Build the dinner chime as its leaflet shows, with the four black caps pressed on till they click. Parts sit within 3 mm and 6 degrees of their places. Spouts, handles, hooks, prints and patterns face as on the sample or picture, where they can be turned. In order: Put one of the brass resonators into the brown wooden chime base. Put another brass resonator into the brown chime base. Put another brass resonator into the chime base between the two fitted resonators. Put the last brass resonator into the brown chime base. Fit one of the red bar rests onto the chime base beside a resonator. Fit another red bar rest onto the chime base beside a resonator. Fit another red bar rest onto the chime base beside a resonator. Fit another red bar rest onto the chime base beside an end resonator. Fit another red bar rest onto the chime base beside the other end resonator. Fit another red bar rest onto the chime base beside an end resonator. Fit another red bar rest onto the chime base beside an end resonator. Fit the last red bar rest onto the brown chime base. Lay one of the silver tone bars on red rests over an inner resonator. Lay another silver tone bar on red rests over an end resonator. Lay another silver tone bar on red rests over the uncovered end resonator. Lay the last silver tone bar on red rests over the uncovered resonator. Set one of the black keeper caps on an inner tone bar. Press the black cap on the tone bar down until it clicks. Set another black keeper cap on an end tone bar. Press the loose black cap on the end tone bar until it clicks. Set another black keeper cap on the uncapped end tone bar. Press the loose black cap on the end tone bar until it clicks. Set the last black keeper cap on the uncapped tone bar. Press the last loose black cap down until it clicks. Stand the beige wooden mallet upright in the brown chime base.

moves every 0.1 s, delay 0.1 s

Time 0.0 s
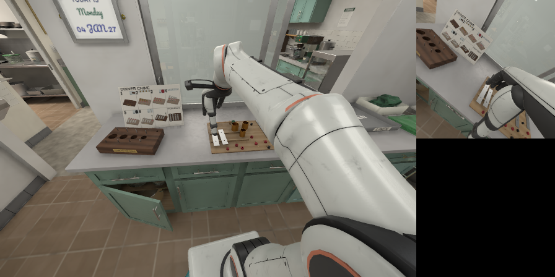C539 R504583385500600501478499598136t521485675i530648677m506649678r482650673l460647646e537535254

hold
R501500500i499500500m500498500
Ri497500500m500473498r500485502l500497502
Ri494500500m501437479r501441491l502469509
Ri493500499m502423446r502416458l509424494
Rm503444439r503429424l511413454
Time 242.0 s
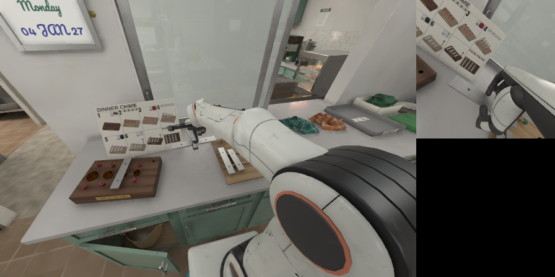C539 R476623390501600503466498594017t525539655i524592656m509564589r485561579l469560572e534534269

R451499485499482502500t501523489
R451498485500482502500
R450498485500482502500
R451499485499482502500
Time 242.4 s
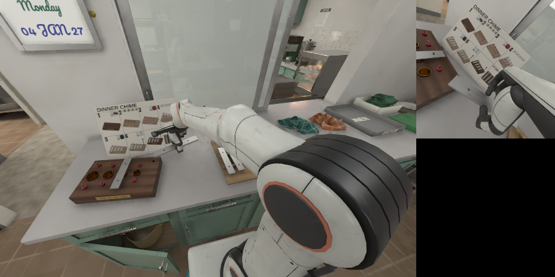C539 R454623384501600503442498581017t524539655i524592656m509564589r485561579l469560572e530534274

R450500485499481502500
R451500486500482502500
R451501485500482502500
R450501485499482502500
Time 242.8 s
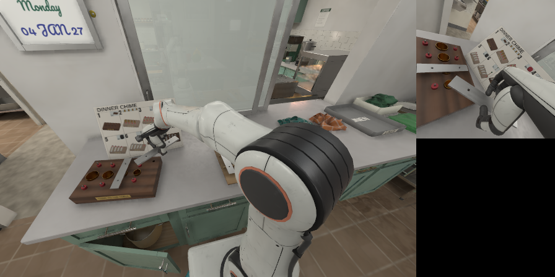C539 R433623377501600503422499562017t524539655i524592656m509564589r485561579l469560572e523536282

R450502485499482502500
R451503485499481502500
R452503485499482502500
R451504485500482502500
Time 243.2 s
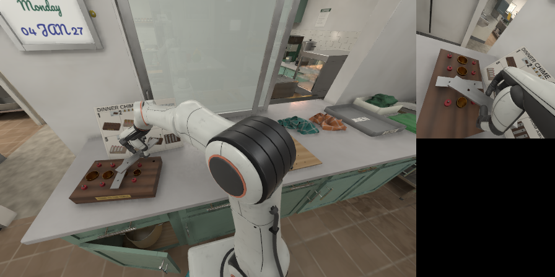C539 R411625370500600501407500538017t524539655i524592656m509564589r485561579l469560572e512540290

R451505485500482502500
R451505486499482502500
R451505485499482502500
R451506485500483502500
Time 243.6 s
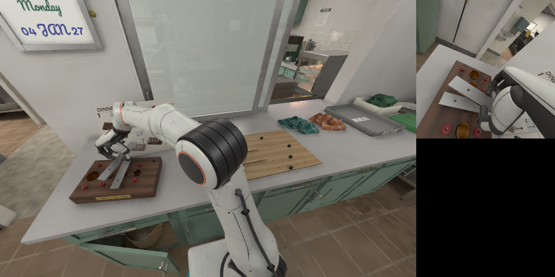C539 R389627363500600501401500511017t524539655i524592656m509564589r485561579l469560572e498548299

R451507485500484502500
R452508485499489502500
R455510486499495502500
R464510489
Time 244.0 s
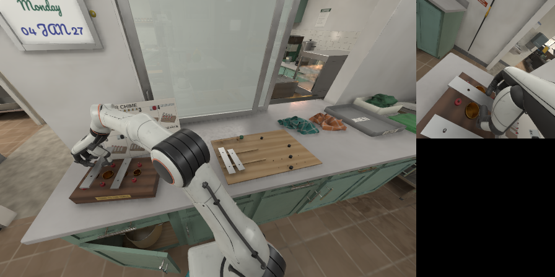C539 R368631357500600500400500491017t524539655i524592656m509564589r485561579l469560572e483560305

R473511491
R487508496501500501500
R496505499
hold
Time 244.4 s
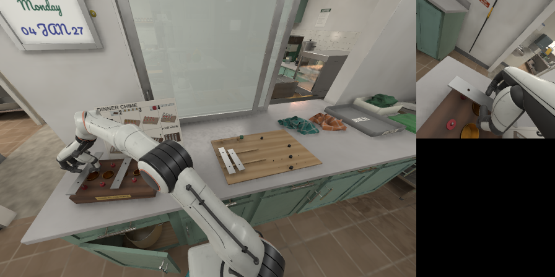C539 R358635354500600501400500490017t524539655i524592656m509564589r485561579l469559572e478566306

R501500500500500502500
hold
hold
hold
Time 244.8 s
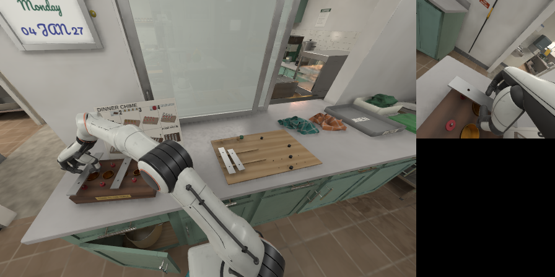C539 R358636354498600501400498490017t524539655i524592656m509564589r485561579l469559572e478565306

hold
R503498499
R504498499
hold
hold
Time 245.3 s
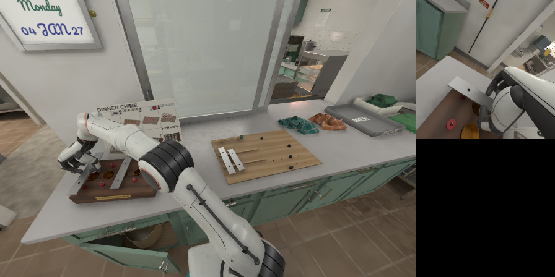C539 R358636354498600501400498490017t524539655i524592656m509564589r485561579l469559572e479565305

hold
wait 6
R501499500499500499500
R501500500499500498500
R501501500498500498500
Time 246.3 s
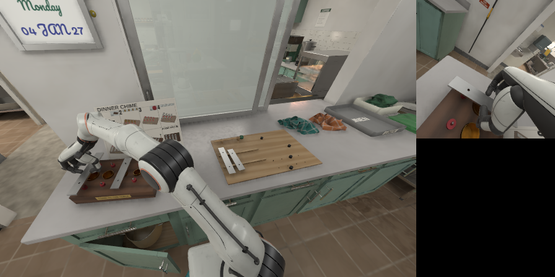C539 R358636354499600500400499490017t524539655i524592656m509564589r485561579l469559572e477566306

R502500499498500498500
R502501500498500499500
R501500499
R501501500500500500500
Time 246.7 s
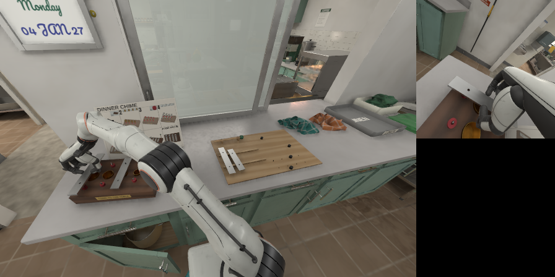C539 R359638354501600497400501490017t524539655i524592656m509564589r485561579l469559572e476568307

R501502499
R501503499
R501503499
R502503499
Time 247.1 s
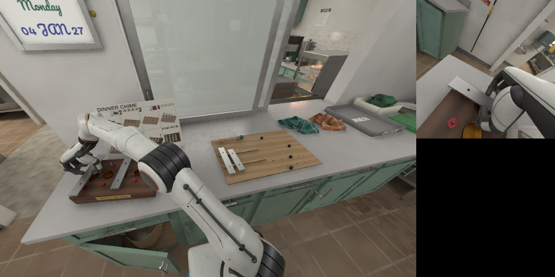C539 R358639354502600497400501490017t524539655i524592656m509564589r485561579l469559572e476568307

R502503499
R502502499
R501503499
R501503499
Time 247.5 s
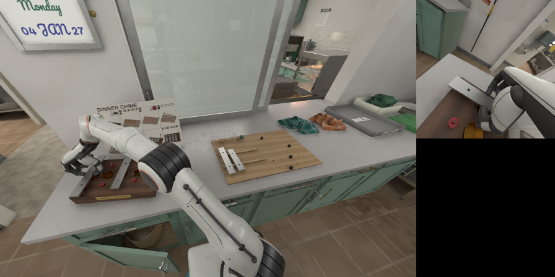C539 R359641354502600497400501490017t524539655i524592656m509564589r485561579l469559572e476569307

R501503499
hold
hold
hold
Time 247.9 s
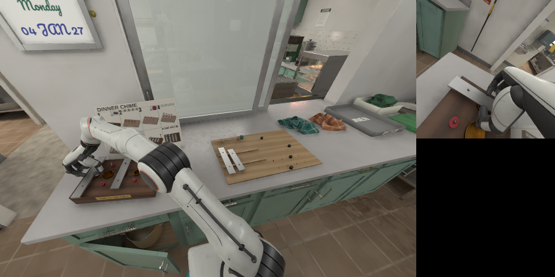C539 R358643354502600497400501490017t524539655i524592656m509564589r485561579l469559572e476569308

Rt501512495i502489496
Rt501500500i500499500
Rt500499500i500501500
Rt500498500i500502500
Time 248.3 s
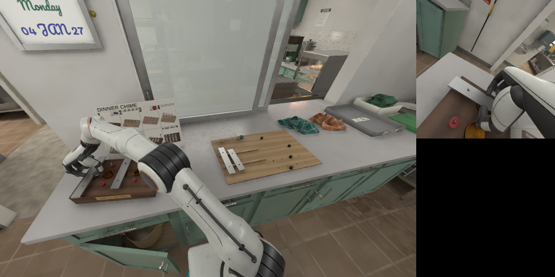C539 R358642354502600497400501490018t524539655i524592657m509564589r485561579l469559572e476569307

R502498500t499497500i500503500
R502497500t499497500i499503500
R501494499t499494500i499507500m500499506r500498505l501498504
R501489499t499496500m500499508l500498504
